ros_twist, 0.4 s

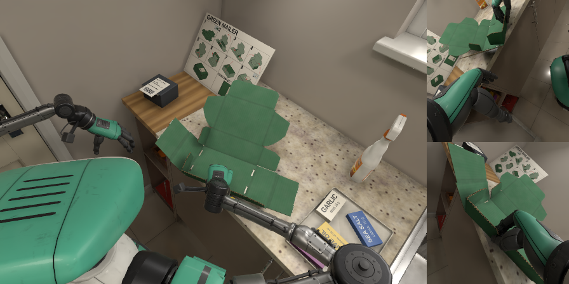R 422 -107 954, 19 5 -98, 95 25 19, 0, tips 19 41 124, 22 55 127, 5 51 124, -12 46 121, -28 49 110. L 388 255 990, -3 7 -100, -53 84 7, 96, tips 16 8 124, 21 -104 125, 4 -105 125, -13 -105 122, -29 -104 102. Base. Camera -21 -240 1708, 62 20 -76, 37 -93 5

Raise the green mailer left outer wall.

right_twist: {linear: {x: 0.000, y: -0.001, z: 0.014}, angular: {x: 0.00, y: 0.00, z: 0.00}}
right_gripper: {position: 0.003}
right_thumb: {thumb_x: 0.002, thumb_y: -0.047, thumb_z: 0.017}
right_index: {index_x: -0.001, index_y: 0.037, index_z: 0.011}
right_middle: {middle_x: 0.000, middle_y: 0.018, middle_z: 0.006}
right_ring: {ring_x: 0.000, ring_y: 0.011, ring_z: 0.000}
right_little: {little_x: 0.000, little_y: 0.009, little_z: 0.000}
left_twist: {linear: {x: 0.000, y: 0.000, z: 0.000}, angular: {x: 0.00, y: 0.00, z: 0.00}}
left_gripper: {position: 0.061}
left_thumb: {thumb_x: 0.000, thumb_y: -0.036, thumb_z: 0.001}
left_index: {index_x: 0.000, index_y: 0.041, index_z: 0.001}
left_middle: {middle_x: 0.000, middle_y: 0.042, middle_z: 0.000}
left_ring: {ring_x: 0.000, ring_y: 0.041, ring_z: -0.001}
left_little: {little_x: 0.002, little_y: 0.027, little_z: 0.011}
cmd_vel: {linear: {x: 0.000, y: 0.000}, angular: {z: 0.000}}
